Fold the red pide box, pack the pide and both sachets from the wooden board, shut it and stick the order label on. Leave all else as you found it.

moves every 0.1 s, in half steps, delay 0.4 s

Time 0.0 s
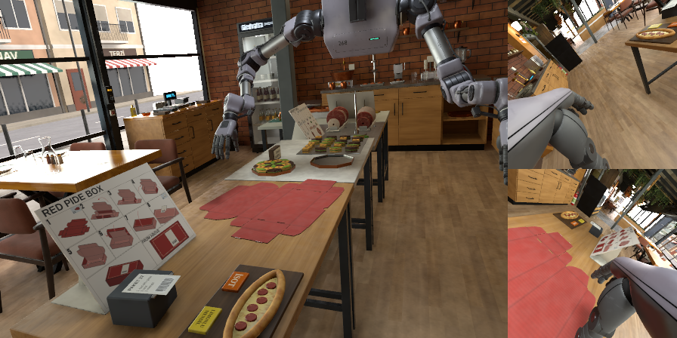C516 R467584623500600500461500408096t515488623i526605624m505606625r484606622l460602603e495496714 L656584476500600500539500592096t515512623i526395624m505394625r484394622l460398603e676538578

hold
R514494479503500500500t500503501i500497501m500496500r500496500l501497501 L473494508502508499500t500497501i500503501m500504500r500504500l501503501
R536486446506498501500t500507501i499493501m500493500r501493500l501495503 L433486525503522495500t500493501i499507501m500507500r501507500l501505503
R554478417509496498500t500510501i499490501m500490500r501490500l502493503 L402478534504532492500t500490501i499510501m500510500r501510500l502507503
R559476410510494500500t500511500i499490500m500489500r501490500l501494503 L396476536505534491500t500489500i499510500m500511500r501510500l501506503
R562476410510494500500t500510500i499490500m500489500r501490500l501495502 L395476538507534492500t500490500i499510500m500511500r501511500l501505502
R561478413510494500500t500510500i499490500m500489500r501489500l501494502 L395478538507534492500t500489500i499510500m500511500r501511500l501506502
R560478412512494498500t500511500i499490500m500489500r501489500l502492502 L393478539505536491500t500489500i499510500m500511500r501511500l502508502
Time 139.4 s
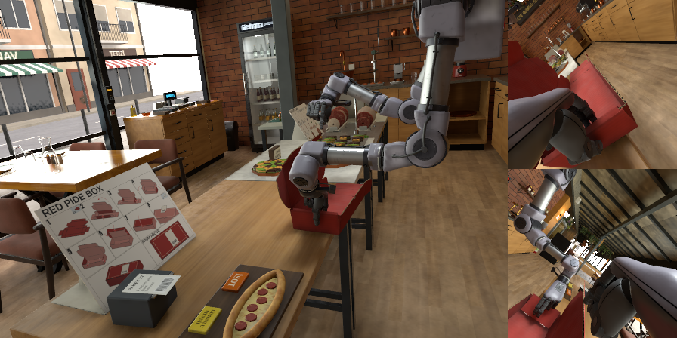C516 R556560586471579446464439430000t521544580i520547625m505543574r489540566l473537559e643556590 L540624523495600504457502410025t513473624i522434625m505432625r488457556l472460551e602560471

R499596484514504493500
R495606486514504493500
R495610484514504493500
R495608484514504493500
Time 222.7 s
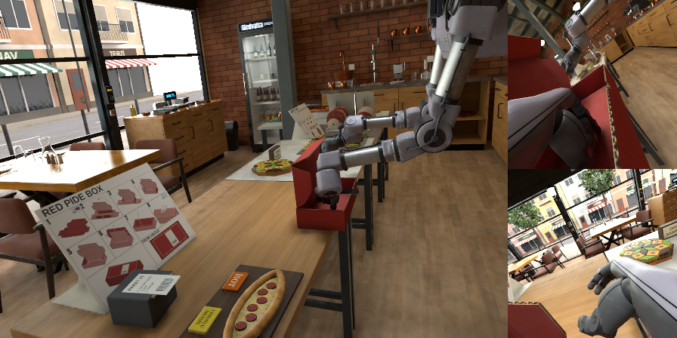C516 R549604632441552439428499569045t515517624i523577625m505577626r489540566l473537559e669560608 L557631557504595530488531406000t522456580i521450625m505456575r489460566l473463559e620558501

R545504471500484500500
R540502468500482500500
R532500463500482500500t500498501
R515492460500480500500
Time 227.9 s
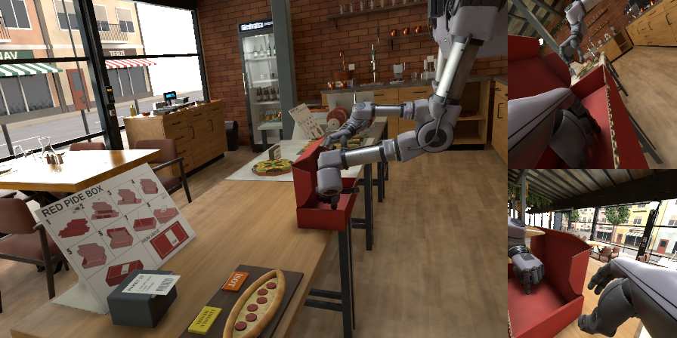C516 R574600620477583449407466488044t515518625i523577625m505577626r489540566l473537559e681558619 L558631558504596529488529405000t522456580i521449626m505456575r489460566l473463559e620559502

R510502487520472515500 L498494502i500505499
R512500488520474515500 L498494502
R512500488520474515500 L498492502
R512502488518472513500 L498492502
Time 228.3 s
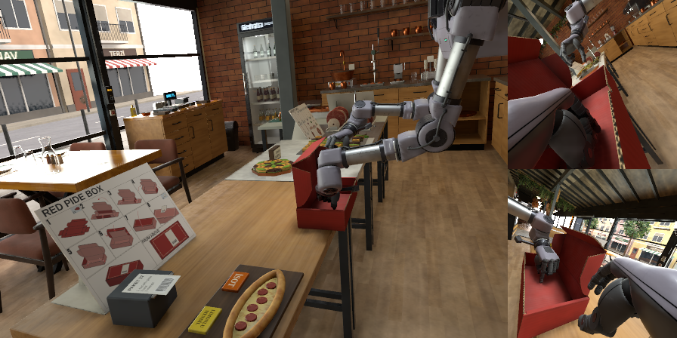C516 R576601618476587456415459465044t515518625i523577625m505577626r489540566l473537559e681557620 L558630558504596529488529405000t522456580i521449626m505456575r489460566l473463559e621559502

R510502487518472513500 L500494502
R508502487520472515500 L500494500
R508502487520472515500 L498494502
R508504487520472515500 L498492502
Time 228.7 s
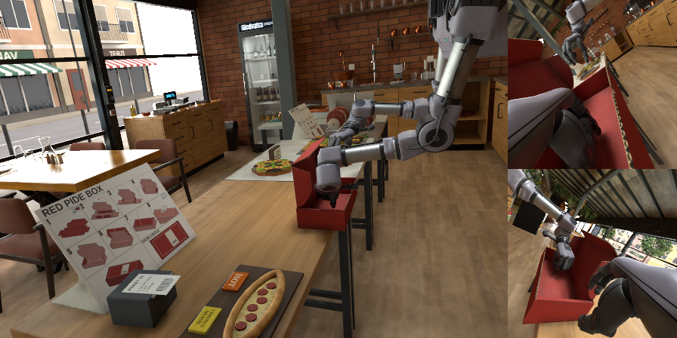C516 R579601616474590464429457444044t515518625i523577625m505577626r489540566l473537559e681557619 L557628559503596529488529405000t522456580i520453625m505456575r489460566l473463559e621559502

R508504487520474515500 L498492502500502500500
R507506485518474515500 L500490500
R506512475512480512500 L502474498
R500518464505486509500 L507456497
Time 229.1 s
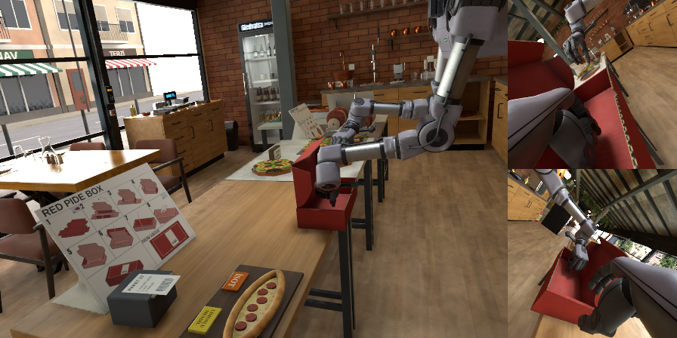C516 R581601614471591471446459426044t515518625i523577625m505577626r489540566l473537559e680558618 L557627559504596529488529405000t522456580i520453625m505456575r489460566l473463559e621559503

R492532448497492508500 L513436492
R483542445493498505500 L521428481500498500500
R484546459493500503500 L527436456498486500500
R493542479 L535454431496474499500
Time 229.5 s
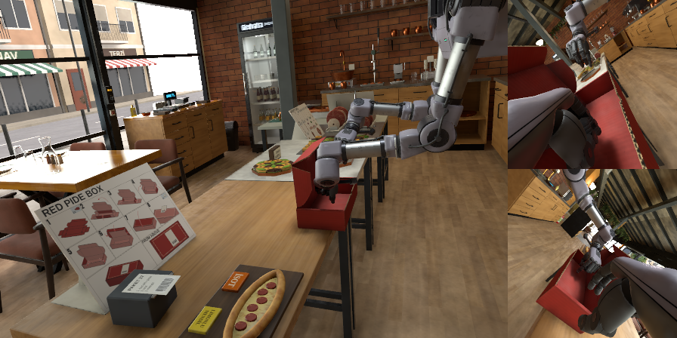C516 R582603610465591476463464414044t515518625i523577625m505577626r489540566l473537559e679559615 L557622559504596529488529405000t522456580i520453625m505456575r489460566l473463559e622559503

R501540494 L543468412496468497500
R500542498 L542472403496466497500
R498542500 L540474401496466499500
R498538500 L539476409496468499500
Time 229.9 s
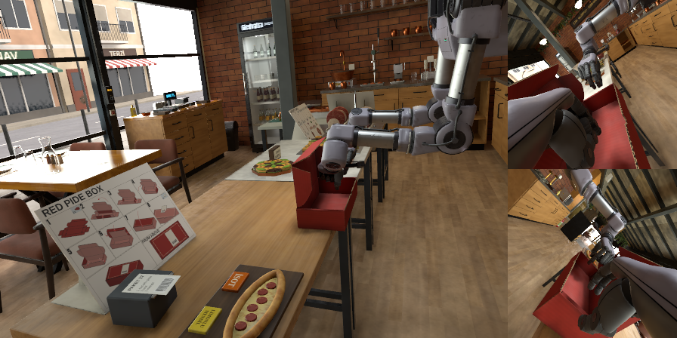C516 R579611600463588472467459415044t515518625i523577625m505577626r489540566l473537559e675561606 L561609552501596528494528404000t521456580i520453625m505456575r489460566l473463559e632561500

R502526502 L525484443498478500500
L510494477
hold
hold
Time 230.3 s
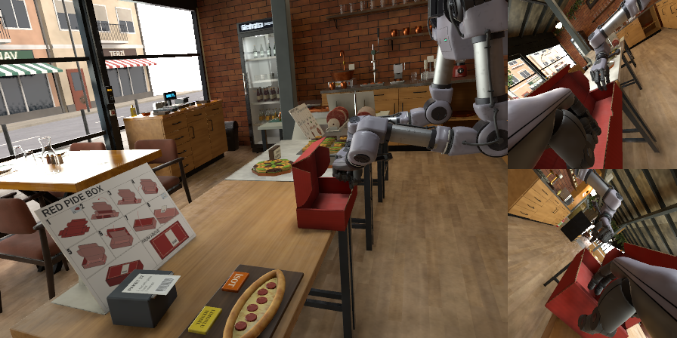C516 R578620600463588472467459415044t515518625i523577625m505577626r489540566l473537559e672561605 L570603533496597525517525405000t521456580i520453625m505456575r489460566l473463559e649561482

hold
hold
R498500498
R496500497
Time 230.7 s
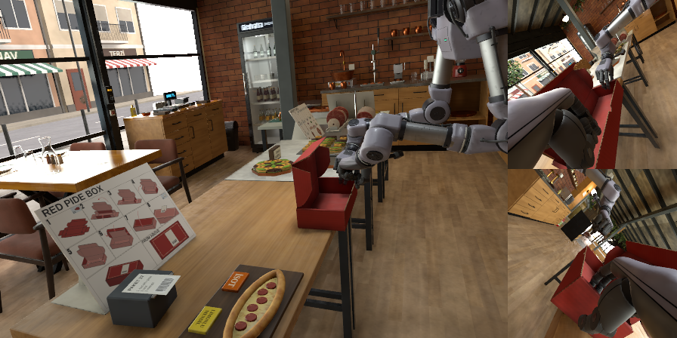C516 R579622600463588472467459415044t515518625i523577625m505577626r489540566l473537559e671561605 L572601528494597524523525406000t521456580i520453625m505456575r489460566l473463559e656558473

hold
hold
hold
Rt500502500i500499500m500499500
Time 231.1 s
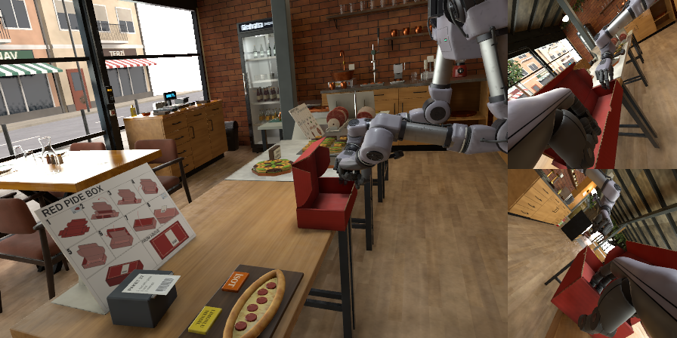C516 R579622600463589472467459415044t515518625i523577625m505577626r489540566l473537559e671561605 L572601528494597524523525406000t521456580i520453625m505456575r489460566l473463559e656558473

Rt500505500i500495500m500495500
Rt500506500m500495500
Rt500506500i500495500m500495500
Rt500505500i499495500m500495500
Rt500505500i499495500m500495500
Rt500505500i499494500m500494500
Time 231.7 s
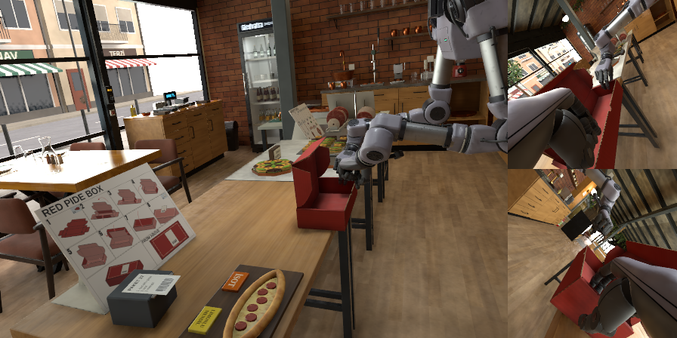C516 R578622600463589472467459415041t515519625i523576625m505575626r489540566l473537559e670561605 L572601528494597524523525406000t521456580i520453625m505456575r489460566l473463559e655558473

Rt500505500i499494500m500494500
Rt500505500i499494500m500494500
Rt500505500i499494500m500494500
Ri499494500m500494500
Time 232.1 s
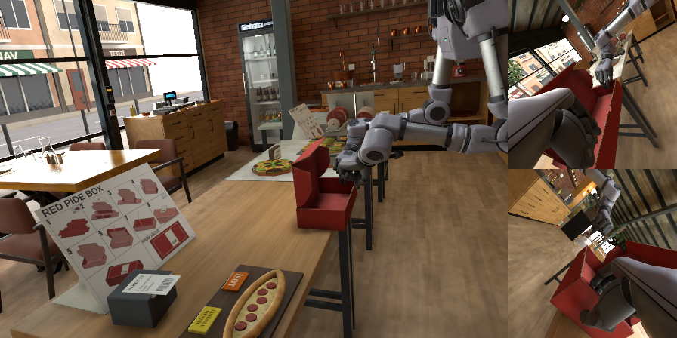C516 R578622600463589472467459415028t515526625i522569626m505569626r489540566l473537559e670561605 L572601528494597524523525406000t521456580i520453625m505456575r489460566l473463559e655558473

Rt500500499i499494500m500494500
Ri499494500m500494500
Ri499494499m500499499
Rt500504499i500498499m500498498
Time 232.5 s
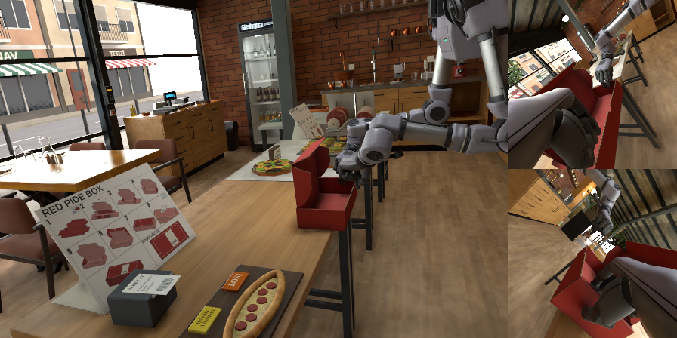C516 R578622600463589472467459415015t515531625i522562626m505561626r489540566l473537559e670561605 L572601528494597524523525406000t521456580i520453625m505456575r489460566l473463559e655558473

Rt501513497i500496498m500496497r500501498l500500499
Rt502520494i499493497m500491496r500500497l500500497
Rt502521493i499491496m500490495r500500497
Rm500489495r500500497
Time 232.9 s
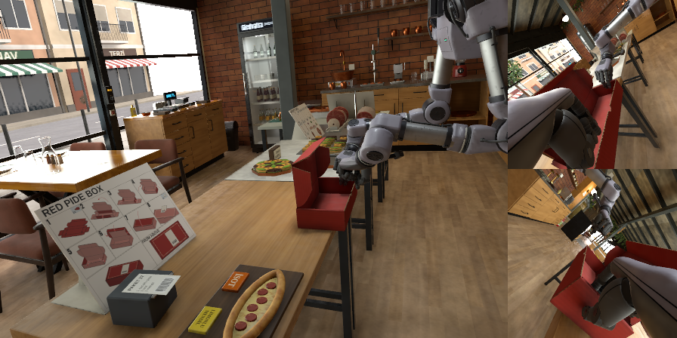C516 R578622599463588472467459415010t515531624i521555626m505556626r489540566l473537559e670561605 L572601528494597524523525406000t521456580i520453625m505456575r489460566l473463559e655558473

Ri499490496r500500497l500500498
R502500500r500500497l500500498
Rr500500497l500500498
Rt503519493r500501497l500501498
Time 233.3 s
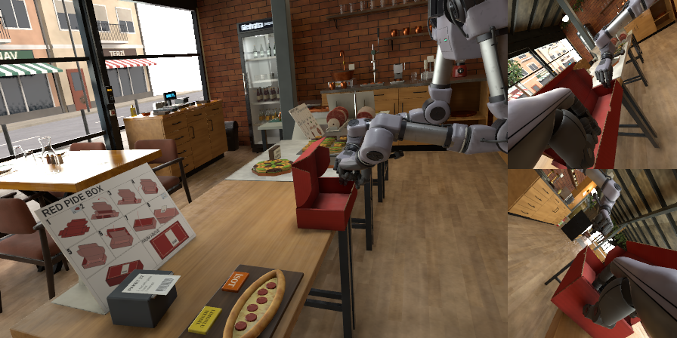C516 R578622600463589472467459415006t515534624i521555625m505556625r489540563l473537557e670561605 L572601528494597524523525406000t521456580i520453625m505456575r489460566l473463559e655558473

R494500499
R487498494r500501498l500501498
R471498481
R456500471
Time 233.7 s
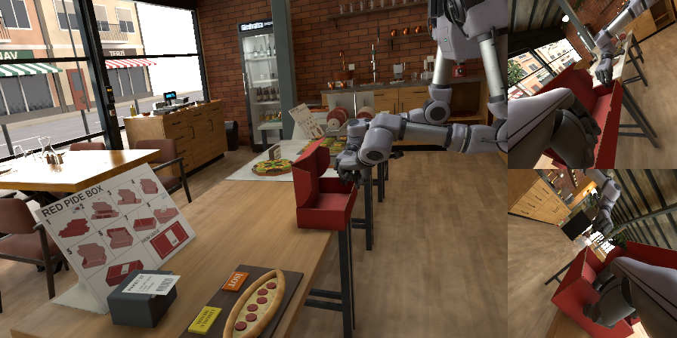C516 R579622600463589472467459415006t514534624i521554625m505556625r489540560l473537555e671561605 L572601528494597524523525406000t521456580i520453625m505456575r489460566l473463559e655558473

R445500463500502500500r500501499l500501499
R443498462
R442498460500502500500
R444500460500502500500
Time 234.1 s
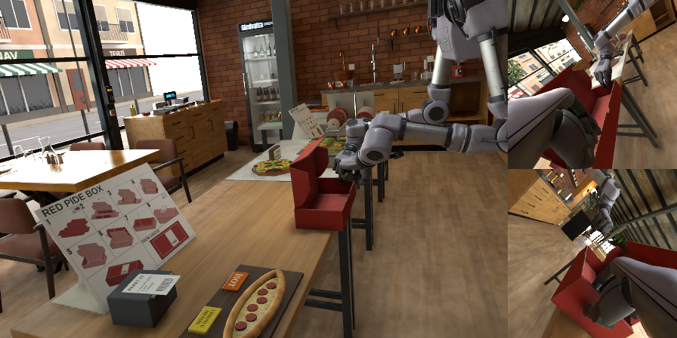C516 R576622598463589472467459415006t515535624i521555625m505556625r488541557l473539552e668561604 L572601528494597524523525406000t521456580i520453625m505456575r489460566l473463559e655558473

R443500462
R443500462500502500500
R441498462500504500500
R442498460
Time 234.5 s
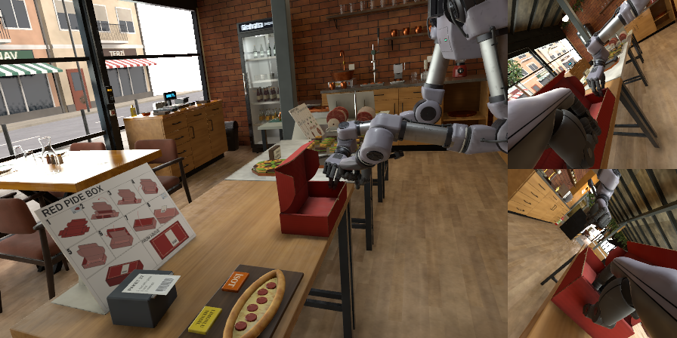C516 R564622590463589473466459415006t515535624i521555625m505556625r488542556l472539552e657560597 L572601528494597524523524406000t521456580i520453625m505456575r489460566l473463559e656558473

R454498468
R471498481
R487500492
hold
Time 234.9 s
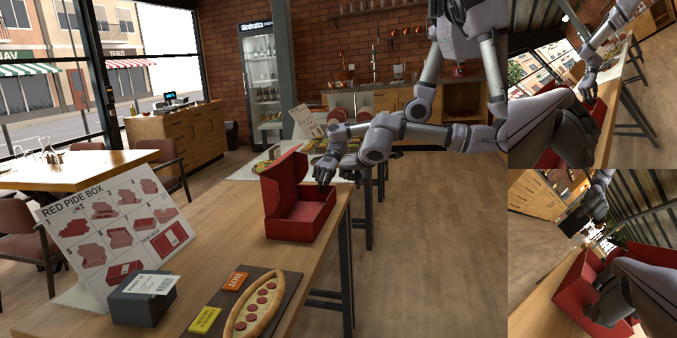C516 R553622582463589473464459416006t515535624i521555625m505556625r488542556l472540552e646557593 L572601528494597524523524406000t521456580i520453625m505456575r489460566l473463559e656558473

hold
R500498500
Rt503516495i499492497m500491496r500501500l500501499
Rt501507498i500497499m500496498
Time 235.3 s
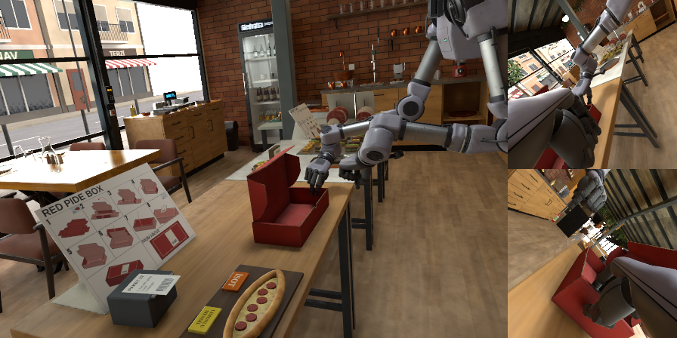C516 R546622578462589474464460416006t515535624i521555625m505556625r488542556l472540552e639554591 L572601528494597524523525406000t521456580i520453625m505456575r489460566l473463559e656558473

R502500500500502502500t499500500i500501500m500501500r500499500l500499500
Rt500499500r500499500l500499501
R502500498498504500500
R502496500t500499500i500501500m500500499
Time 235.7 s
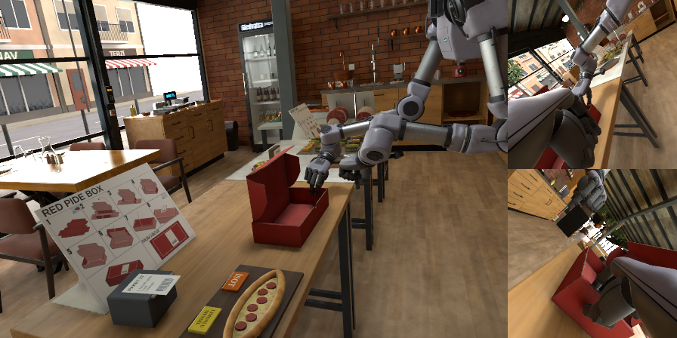C516 R546622578462589474464460416006t515534624i521555625m505556625r488543556l472540551e639554591 L572601528494597524523525406000t521456580i520453625m505456575r489460566l473463559e655558473

R504490501498502500500t500498500i500502500m500502500
R504472503493502503500t500494500i501508500m500508500r500500502l500500501
R501452504489500506500t500491500i501511500m500512500r500499505l500499504
R506444513489500506500t500489500i501513500m500512500r500498506l500498505
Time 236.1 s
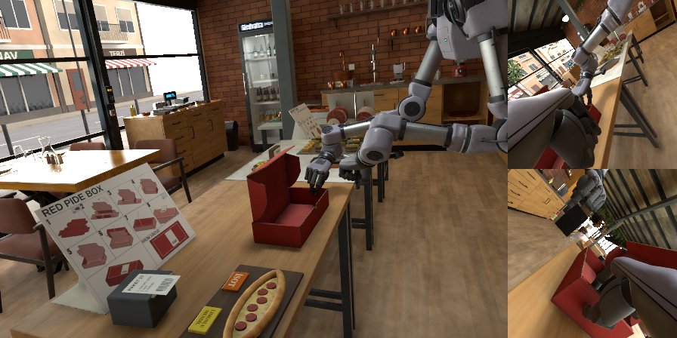C516 R546622578462589474462459417010t515532624i521556625m505558626r488542556l472539552e640555590 L572601528494597524523525406000t521456580i520453625m505456575r489460566l473463559e655558473

R511442522487500506500t500491500i501511500m500509500r500498506l500499505
R521446544489500504500t500495500r500499505l500499504
R530456566491500505500t500499500
R524472552
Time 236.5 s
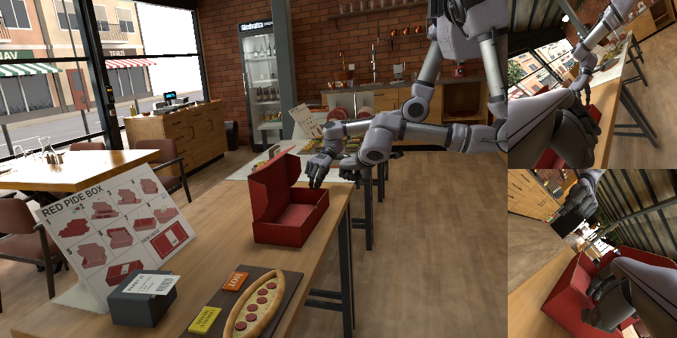C516 R546614578459586470463454419026t515525624i522565625m505567625r488541559l473539554e643556590 L572601528494597524523525406000t521456580i520453625m505456575r489460566l473463559e655558473

R512488524
hold
hold
hold
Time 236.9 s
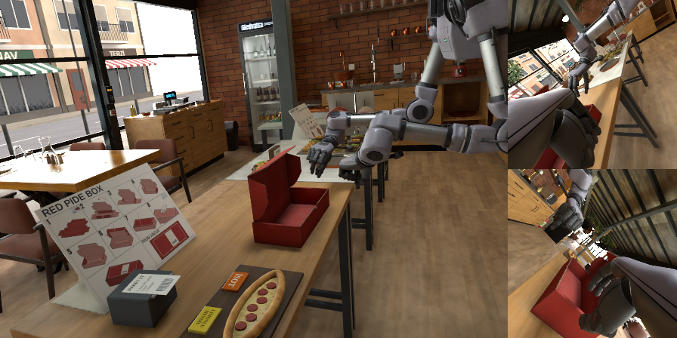C516 R551604588456583465464448423040t515519624i523574625m505574625r489540565l473537559e650558596 L572601528494597524523525406000t521456580i520453625m505456575r489460566l473463559e655558473

Rr500500501
Lt499499501i500498501
Lt499502516i502479505m500497509r500500503l500500501
Lt497520537i505450501m500478531r500494523l500500512
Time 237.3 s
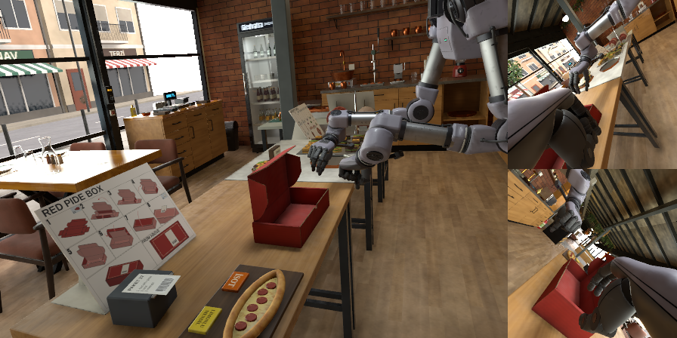C516 R552603589456582464464447423040t515520624i523574625m505574625r489540565l473537559e652559599 L572601528494597524523525406000t521456580i520453625m505456575r489460566l473463559e655558473

Lt495549540i507428486m500440538r497461546l498485536
Lt495574514i507437476m500425523r494424538l489445542
Lt497561493m500433500r493420514l482414509
Lt499536483i502486488r495449493l485428485
Li501495495m500484493r498480492l492464477
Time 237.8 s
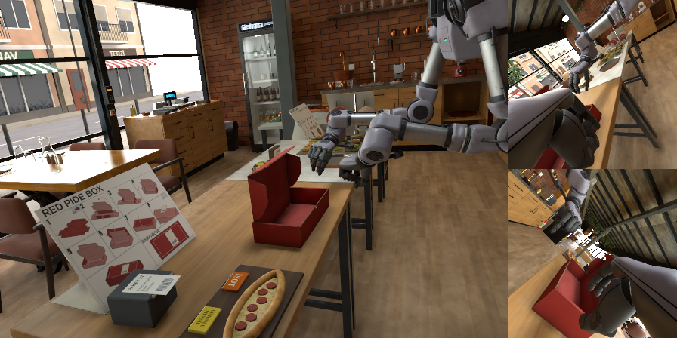C516 R552603589456582464464447423040t515520624i523574625m505574625r489540566l473537559e652559599 L572601528494597524523525406001t520459598i522432629m505453587r489460573l473463562e655558473

Lt500505495m500495497r499489493
Ll499498497
B499501497
B495507487
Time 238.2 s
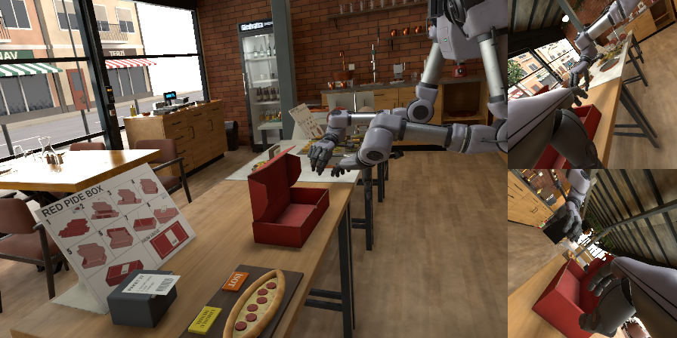C516 R552603589456582464464447423040t515520624i523574625m505574625r489540566l473537559e652559599 L572601528494597524523525406096t515533611i529370606m505372608r482378608l457384592e655558473

B490515472
B484524455
B480531442
B477536432
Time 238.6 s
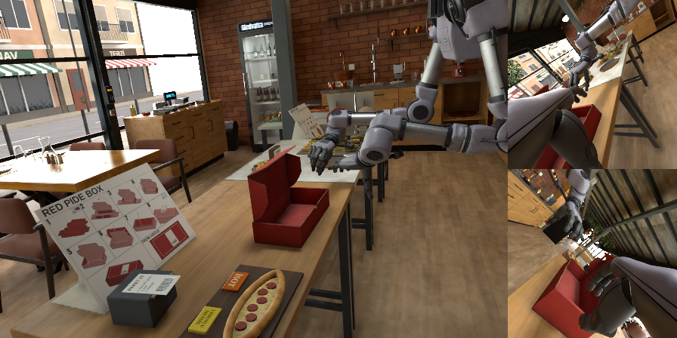C516 R552603589456582464464447423040t515520624i523574625m505574625r489540566l473537559e652559599 L572601528494597524523525406096t515537607i529368604m505367605r481367602l455376583e655558473

B475538428
B476537430
B478534436
L498500500500500500500 B482528447
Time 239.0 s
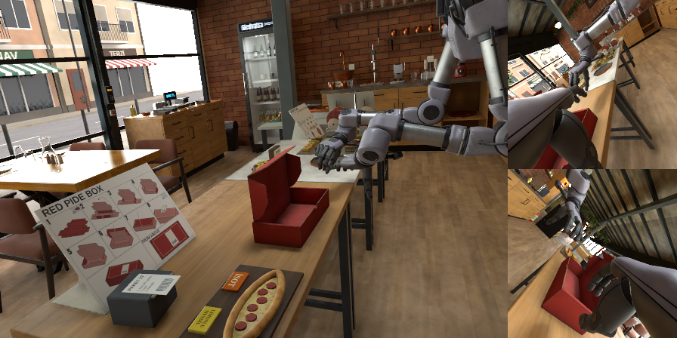C516 R561603592452582469456447428040t515520624i523574625m505574625r489540566l473537559e661559590 L574601529497597524512524404096t515537607i529368604m505367605r481367602l455377584e651558465

B487520462
B492511478
hold
hold
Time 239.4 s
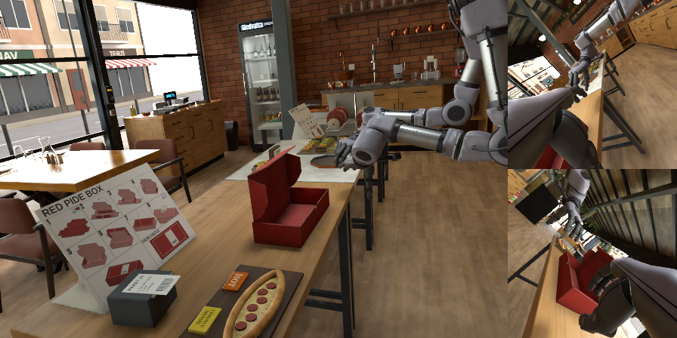C516 R578603594447582479442447438040t515520624i523574625m505574625r489540566l473537559e676559572 L578601529502597524493524403096t515537607i529368604m505367605r481367602l455377584e640558451

hold
hold
hold
hold
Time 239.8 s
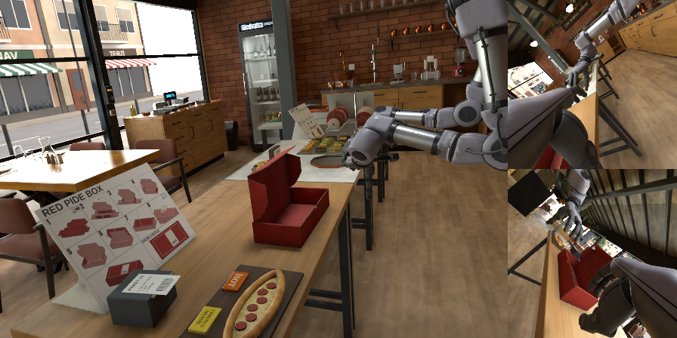C516 R584603593445582483437447443040t515520624i523574625m505574625r489540566l473537559e680559564 L579601529504597524485524404096t515537607i529368604m505367605r481367602l455377584e635558447

hold
L472502468498488499500t500497502i500503503m500503503r500503503l501504505
L442504436495476497500t500493504i499507506m500507506r501507507l502507508
L425504415495470497500t500492508i499510509m500510509r501510509l502509510
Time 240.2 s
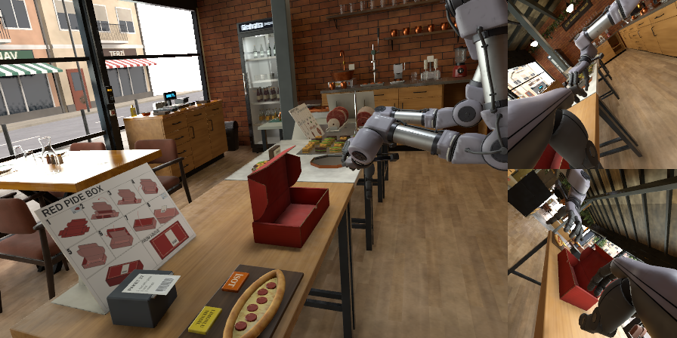C516 R584603594446582483438447442040t515520624i523574625m505574625r489540566l473537559e680559565 L579601530504597524485524404096t515537607i529368604m505367605r481367602l455377584e635558447

L425504419496470499500t500489508i499511509m500511509r501511509l501505505
L429504424496470499500t500494506i499511509m500511509r501511508l501505504
L429504424495470497500t500496503i499504504m500505504r501505504
L428504420495470497500t500499501i500504503m500504503r500504503
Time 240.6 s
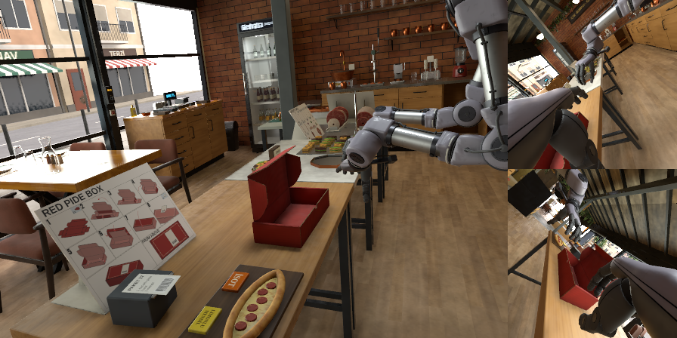C516 R584603594446582483438447442040t515520624i523574625m505574625r489540566l473537559e680559564 L572602521502598522496522403096t515533610i528373608m505371609r482372606l457383591e630556438

L425504419493468497500t500499500
L428506420494470499500t500499500
L428506422494470499500t500498500
L428506422496470499500t499497501i500503501m500502500
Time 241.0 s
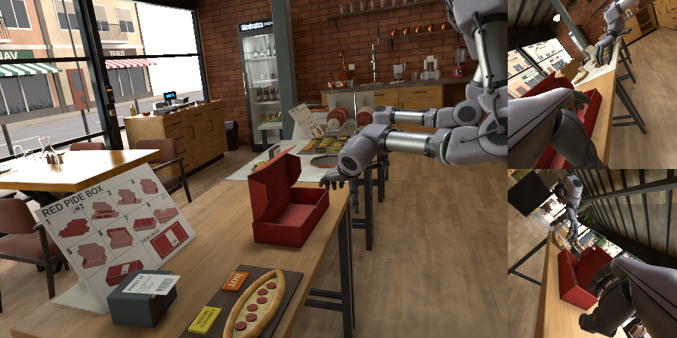C516 R584603594446582483438447442040t515520624i523574625m505574625r489540566l473537559e680559564 L557603505500598519518519403096t515525617i527383618m505382619r483382615l458389597e617545418

L425506419495468497500t499500500i500501500m500501500
L425506419493470497500t500499500m500499500
L426506421493470497500i500498500m500499500
L428506420493470497500i500499500
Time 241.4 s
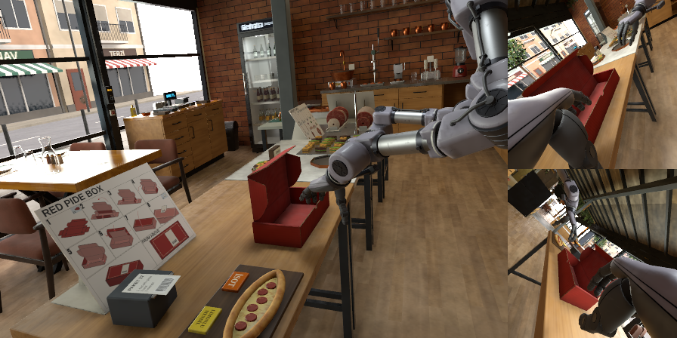C516 R584603594446582483438447442040t515520624i523574625m505574625r489540566l473537559e680559564 L542604488498599515538514409096t515523618i527385619m505384620r483384616l458389597e605532406

L428506420494470499500
L428506422494470499500t500501500
L428506422493470497500
L426506423493470497500
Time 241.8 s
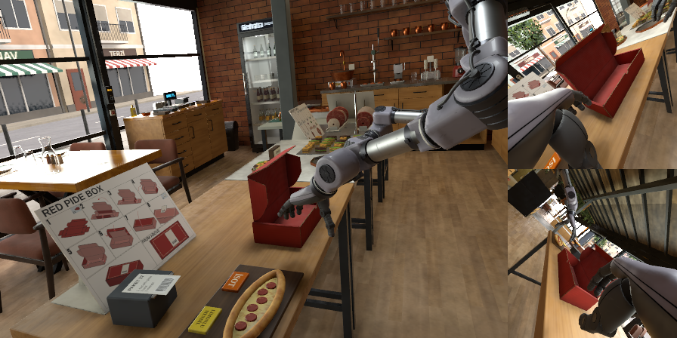C516 R584603594446582483438447442040t515520624i523574625m505574625r489540566l473537559e680559564 L526604472498599511558510419096t515521618i527385619m505384620r483384616l458389597e596522401

L426506421493470497500
L426506421493470497500
L425506419493470497500
L428506420494470499500
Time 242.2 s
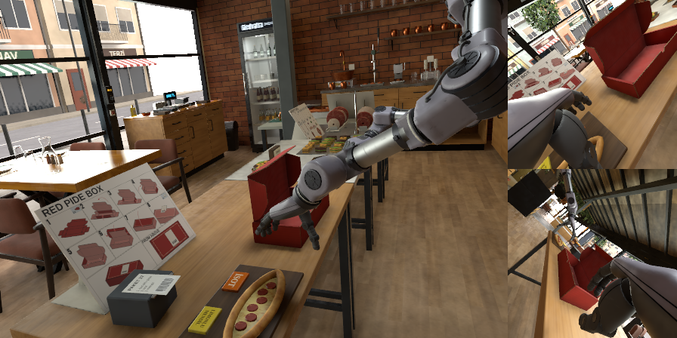C516 R584603594446582483438447442040t515520624i523574625m505574625r489540566l473537559e680559564 L511605455498600507574506433096t515522618i527385619m505384620r483384616l458389597e591517400

L434506427494472499500
L456504455496482499500
L482502484
L500504498498498500500
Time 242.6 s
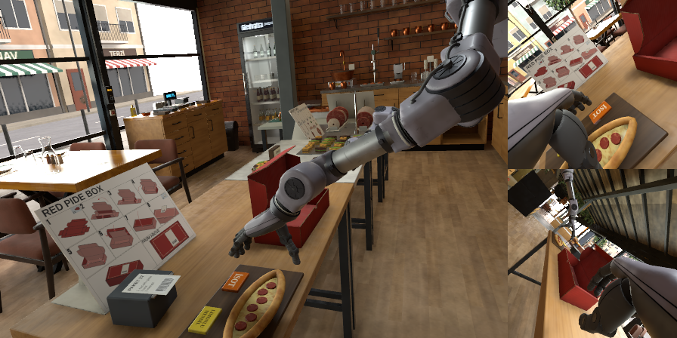C516 R583603594446582483438447442040t515520624i523574625m505574625r489540566l473537559e680559564 L496606439499600503586502450096t515522618i527385619m505384620r483384616l458389597e586518404

hold
hold
hold
hold
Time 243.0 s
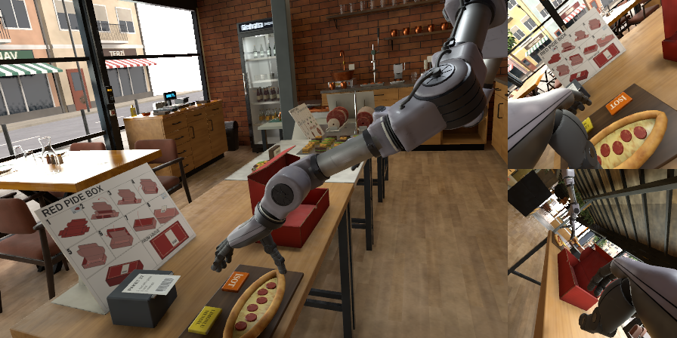C516 R583603594446582483438447442040t515520624i523574625m505574625r489540566l473537559e680559564 L488607430500600501591500459096t515522618i527385619m505384620r483384616l458389597e582521409

hold
L500498502
hold
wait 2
L500528498
